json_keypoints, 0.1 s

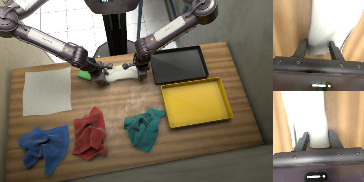R 400 -93 16, -1 34 -94, 100 0 -1, 52. L 401 100 13, 0 0 -100, -100 0 0, 55. Base. Camera 838 -23 1012, -32 8 -94, 15 99 3
{"right": {"points": [400.9, -133.3, 128.5, 364.1, -92.7, 15.8, 436.2, -92.7, 15.3]}, "left": {"points": [401.9, 99.8, 133.5, 363.7, 100.2, 13.6, 439.1, 99.9, 13.3]}, "base": [0.0, 0.0, 0.000]}

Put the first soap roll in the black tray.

{"right": {"points": [400.9, -133.4, 128.8, 365.6, -92.8, 16.1, 434.7, -92.8, 15.7]}, "left": {"points": [402.1, 99.7, 134.0, 365.4, 100.1, 14.1, 437.8, 99.9, 13.8]}}
